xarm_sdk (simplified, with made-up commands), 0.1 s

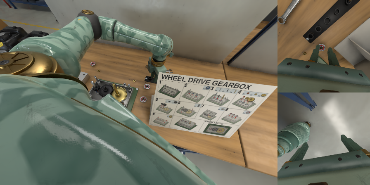R 120 -527 130, 0 -1 -100, 1 -100 1, 110. L 437 201 96, 0 1 -100, -49 -87 -1, 28. Base. Head 40 60. Camera 106 43 539, 38 32 -87, 64 -77 0
right.set_servo_cartesian([120.1, -526.5, 129.6, 179.5, 0.1, 0.4])
right.set_gripper_position(850)
left.set_servo_cartesian([437.4, 201.3, 96.0, -179.5, 0.5, -29.2])
left.set_gripper_position(216)
base.move(0.0, 0.0, 0.0)
head.move(40.0, 60.1)

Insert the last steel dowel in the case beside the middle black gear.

right.set_servo_cartesian([120.2, -526.6, 129.4, 179.6, 0.1, 0.4])
left.set_servo_cartesian([484.7, 151.9, 90.0, -179.6, 0.0, -32.7])
